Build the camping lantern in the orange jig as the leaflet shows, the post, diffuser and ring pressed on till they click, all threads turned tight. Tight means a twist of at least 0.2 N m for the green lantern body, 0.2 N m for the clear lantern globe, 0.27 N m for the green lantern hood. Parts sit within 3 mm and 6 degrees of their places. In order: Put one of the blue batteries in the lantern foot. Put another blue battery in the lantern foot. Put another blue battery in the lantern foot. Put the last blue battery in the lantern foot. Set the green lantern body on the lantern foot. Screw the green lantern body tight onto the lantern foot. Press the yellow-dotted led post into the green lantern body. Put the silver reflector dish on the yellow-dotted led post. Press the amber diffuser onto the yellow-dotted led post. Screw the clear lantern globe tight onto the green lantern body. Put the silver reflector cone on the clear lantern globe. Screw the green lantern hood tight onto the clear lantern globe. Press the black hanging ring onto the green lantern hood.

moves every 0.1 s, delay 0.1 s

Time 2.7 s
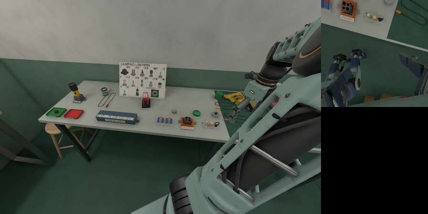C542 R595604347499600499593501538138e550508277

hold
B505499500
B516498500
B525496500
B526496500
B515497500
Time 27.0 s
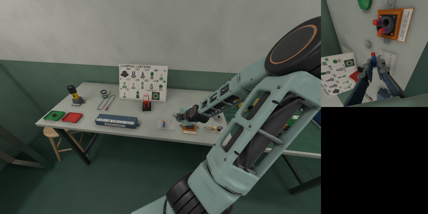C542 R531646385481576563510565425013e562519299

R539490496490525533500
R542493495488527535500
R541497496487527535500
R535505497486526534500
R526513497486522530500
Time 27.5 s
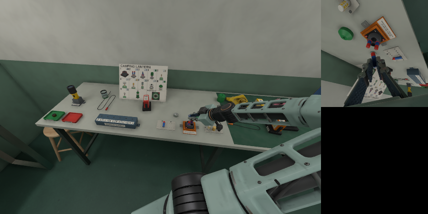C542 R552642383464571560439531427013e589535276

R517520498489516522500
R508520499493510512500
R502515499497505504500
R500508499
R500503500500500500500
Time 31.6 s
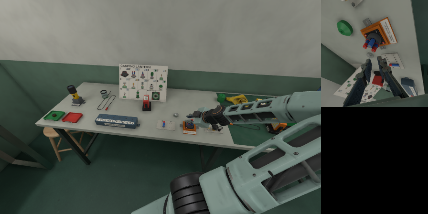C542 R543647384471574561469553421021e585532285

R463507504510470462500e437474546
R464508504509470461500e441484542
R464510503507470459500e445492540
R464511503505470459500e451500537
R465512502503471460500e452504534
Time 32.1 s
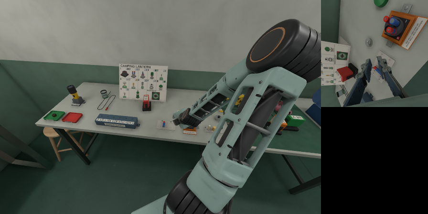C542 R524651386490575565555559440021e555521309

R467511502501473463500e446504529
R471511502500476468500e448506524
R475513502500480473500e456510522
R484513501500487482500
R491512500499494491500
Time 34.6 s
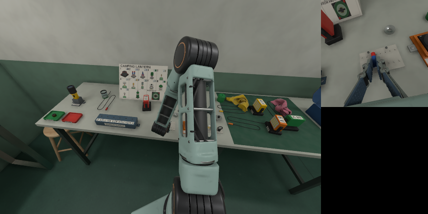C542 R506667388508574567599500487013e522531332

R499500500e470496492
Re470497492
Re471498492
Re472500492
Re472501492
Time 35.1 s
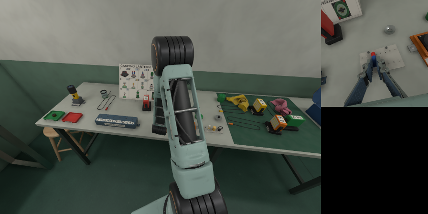C542 R506667388509574567599500487013e506529328

Re473502492
R499498500e478500492
R499495500e487498492
R501489500499500500500e496491488
R503483501497499498500e503484482
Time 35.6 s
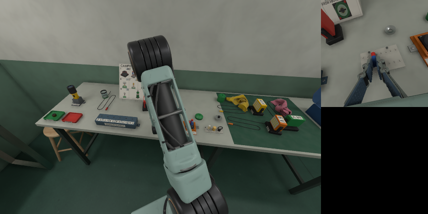C542 R506666388509574567599500487013e494528323

R509480502491497495500e505480476
R515481503485496491500e500482474
R519484504479494489500e490490479
R521486505475492488500e479501489
R523488505473491487500e479510503
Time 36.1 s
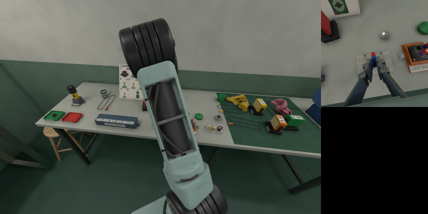C542 R512656389514585550599487495013e494520312

R525490504473491488500e486516515
R527493504473491489500
R527494503472491490500
R527495503471491491500
R527496504471491493500
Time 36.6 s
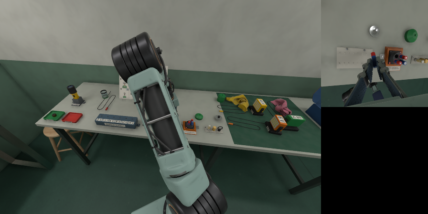C542 R526651392528596506593472524013e488529321

R527496504471491495500
R527495504470491496500
R525495504471491496500
R525497504471492497500
R521500503476494498500
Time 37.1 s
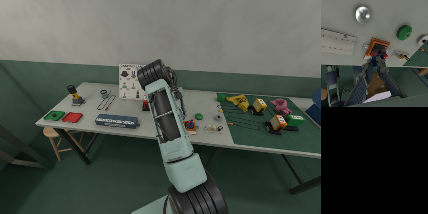C542 R540648394539583460584485552013e497553343

R515506502482496499500
R508509501489497499500
R504510500
R500506500
hold
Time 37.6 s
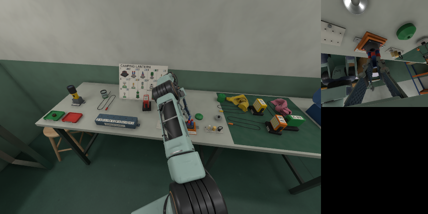C542 R548650395544568441580500561013e506576353

hold
R500501500
hold
hold
R500501500
R499502500
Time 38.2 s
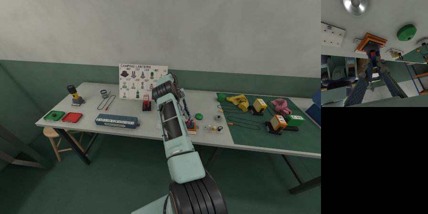C542 R547651396544568442580500561013e506576353

R499503500
R500503500
R500503500
R500504500
R500505500
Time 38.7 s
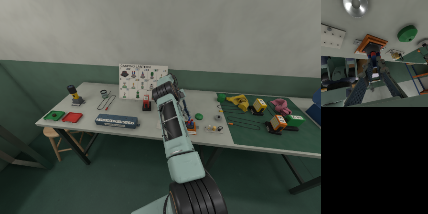C542 R547652396544568442580500561013e506577354

R500505500
hold
hold
R500500500
hold
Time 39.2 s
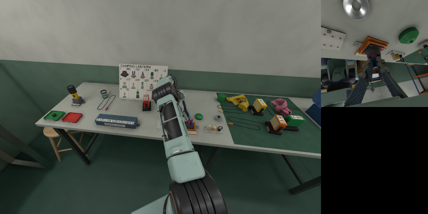C542 R547654395544568442580500560013e506578354

hold
hold
hold
hold
hold
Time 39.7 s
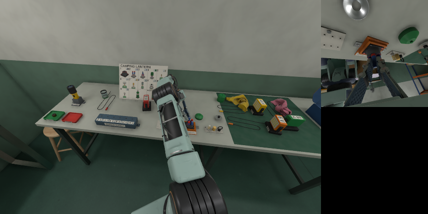C542 R547654395544568442580500561013e506578354

hold
hold
hold
hold
hold
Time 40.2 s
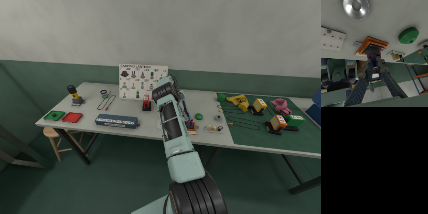C542 R547654395544568442580500561013e506578354

R500503500
R500506500
R500508500
R500507500500500500510
R500504500500500501508
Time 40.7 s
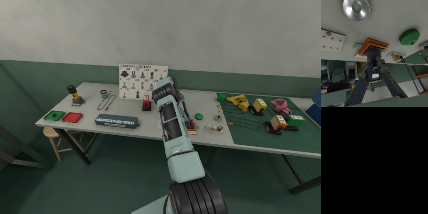C542 R547656395544568442580500561013e506579354

hold
R500500500500500500500
R500499500
R500496500
R500490500
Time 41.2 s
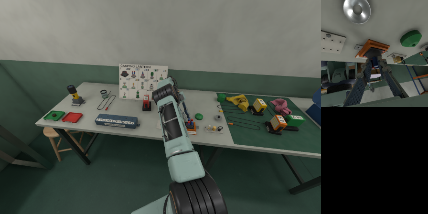C542 R547657395544568441580501561021e507580354

R500481500502500502500
R500473501505500504540
R500465501510500508540
R500462501514499512540e499436477
R500459501517498514540
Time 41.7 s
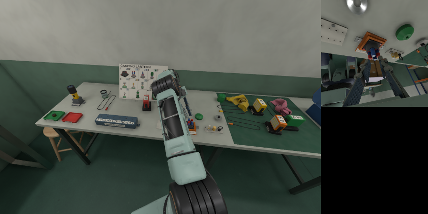C542 R547646396539575447580501561032e506565350

R499460501519498516535
R499469501519499516500
R500481501519499516500
R499501502518498515500
R500515502517498514500
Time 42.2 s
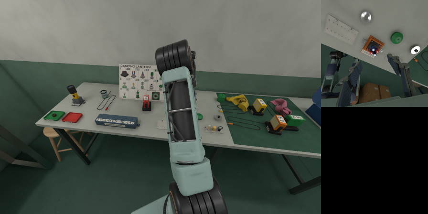C542 R547628396516597479577501564080e512532332

R500519501513499510500
R500514500508500506500
R499507501504500503500
hold
R500500500
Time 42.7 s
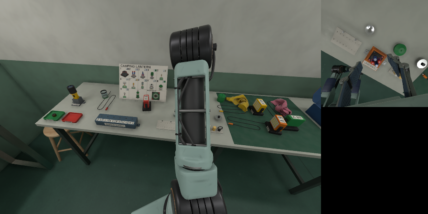C542 R547635397500600500576500565080e519524324

hold
hold
B499499501
B498496503
B497493505
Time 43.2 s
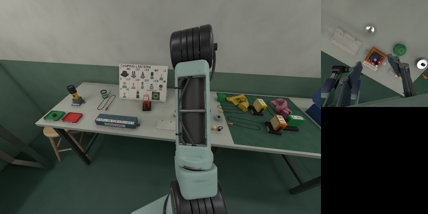C542 R547635397500600500576500565080e519524324

B495490506
B494487508
B493485510
B492483512
B490480514
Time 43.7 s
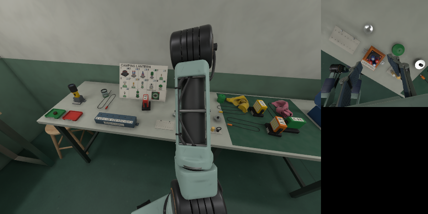C542 R546635397500600500576500565080e519524324

B489477516
B488475517
B487473518
B487471520
B486469521
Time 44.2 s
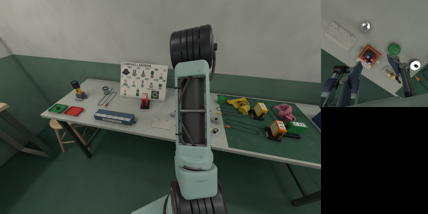C542 R547635397500600500576500565080e519524324

B485467522
B484466523
B483464525
B483464525
B483463525
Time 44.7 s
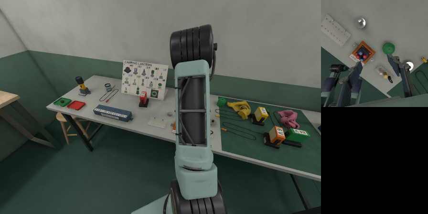C542 R546635397500600500576500565080e519524324

B482461526
B482460527
B481460528
B481460528
B481459527
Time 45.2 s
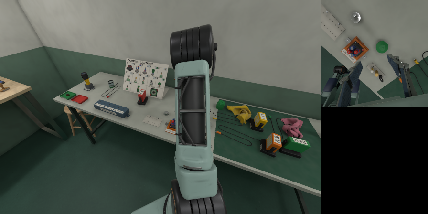C542 R546635397500600500576500565080e519524324

B482460527
B482461527
B483462526
B483462525
B483463525
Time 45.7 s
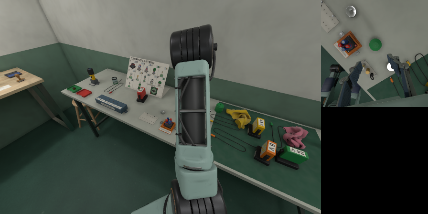C542 R546635397500600500576500565080e519524325

B483464525
B484465524
B485467522
B485469521
B486472520
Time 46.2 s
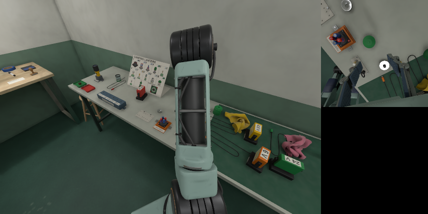C542 R546635397500600500576500565080e519524324

B488474518
B489475517
B489477515
B490479514
B491482512
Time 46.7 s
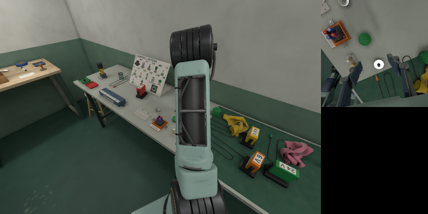C542 R546635397500600500576500565080e519524324

B493485511
B494488509
B495490507
B497493504
B498496502
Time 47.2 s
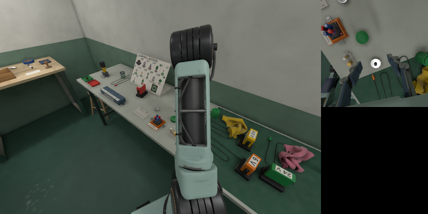C542 R546635397499600500576500565080e519524324

hold
hold
hold
R501500501
R507501502500498500500
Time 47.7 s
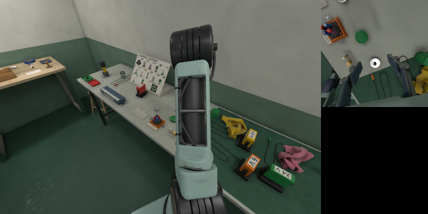C542 R547635397499600500576500565080e519524324

R516502504500496500500
R531505509500493500500
R543507512500490500500
R550509514500488500500
R552509515500487499500
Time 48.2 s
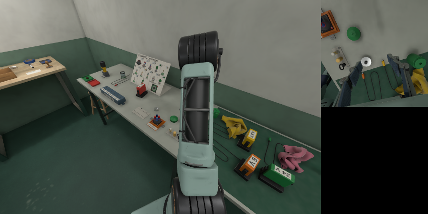C542 R559637400499600500569501573080e526528329

R553509516500487499500
R553509516500487500500
R553509516501487500500
R552510515501488499500
R543513512501490499500
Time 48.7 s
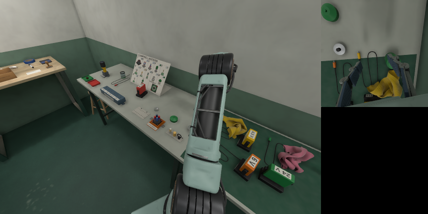C542 R588642409499600499549501587080e545544338

R532515510501492499500
R519514506501495499500
R507511503
R501506501
R500502501
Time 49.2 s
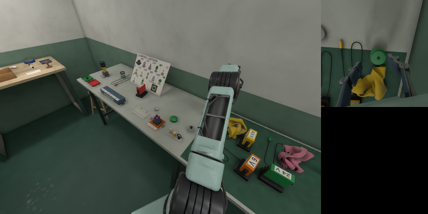C542 R603649413500600500538500593080e556558342

R500500500500500500500
hold
R500500500
R501502503
R502504505
R503510506
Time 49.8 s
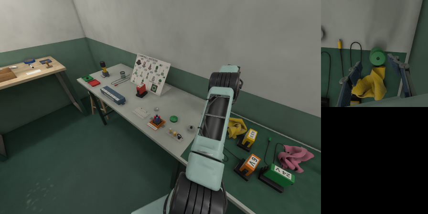C542 R603650414500600500538500593080e556559342

R503514507
R502519504
R501520502
R501515500
R501509500500500500471
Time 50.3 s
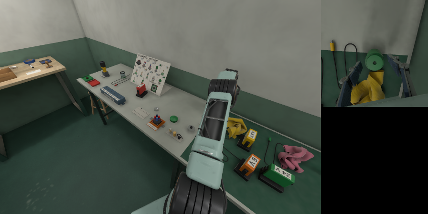C542 R604658416500600500538500593080e558567344

R500503500
hold
hold
hold
hold
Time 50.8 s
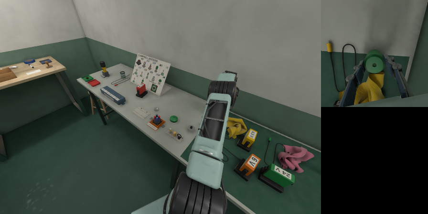C542 R604660416500600500538500593058e559568345

R500500500500500500493
R499496500500499500504
R497490499500497500500
R491479498500493500500
R485469498500487500500e486473495
R477461497500481500500
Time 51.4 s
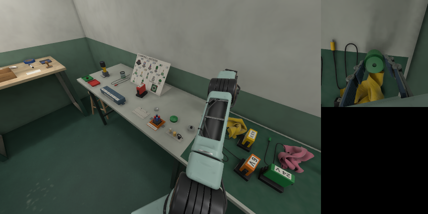C542 R602656416500600500533500594057e557564344

R471459496499477500500
R465464494499475500500
R460473493499475500500
R454485493499475500500
R450494492500474500500
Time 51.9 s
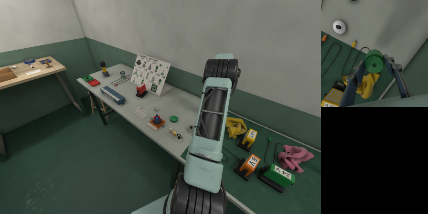C542 R586637413500600500491500600057e546544338

R448499492500474500500
R446499491499475500500
R446500492499475501500
R446500492499475501500
R447500491500475500500
